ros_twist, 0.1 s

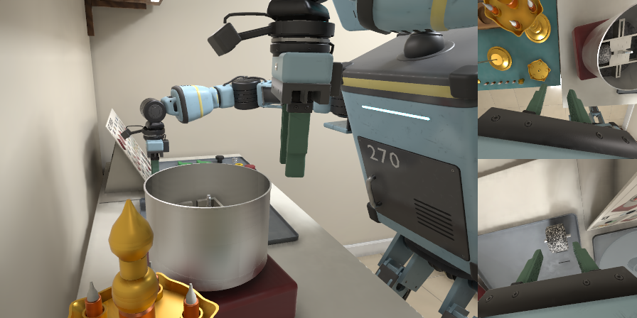R 554 -542 898, 2 0 -100, -9 -100 0, 59. L 493 178 1147, 0 0 -100, -37 -93 0, 40. Base. Camera 699 511 1261, -37 -89 -28, -93 38 2

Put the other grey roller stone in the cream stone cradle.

right_twist: {linear: {x: 0.000, y: 0.000, z: -0.099}, angular: {x: 0.00, y: 0.00, z: 0.00}}
right_gripper: {position: 0.059}
left_twist: {linear: {x: 0.000, y: 0.000, z: 0.000}, angular: {x: 0.00, y: 0.00, z: 0.00}}
left_gripper: {position: 0.040}
cmd_vel: {linear: {x: 0.000, y: 0.000}, angular: {z: 0.00}}
